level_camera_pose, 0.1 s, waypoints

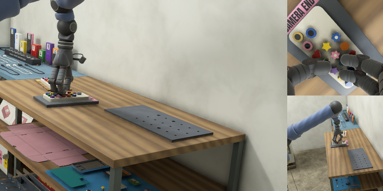R -290 395 1655, -2 100 -6, -21 -6 -97, 14, tips 0 -18 156, 15 19 159, -15 18 159. Base. Camera 429, 2 22 97, 100 -9 0
R427599664498600494479494403014t500500500i500500500m500500500 B500500500

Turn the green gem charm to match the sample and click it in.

R428601663498600494479494402019t500495508i500500502
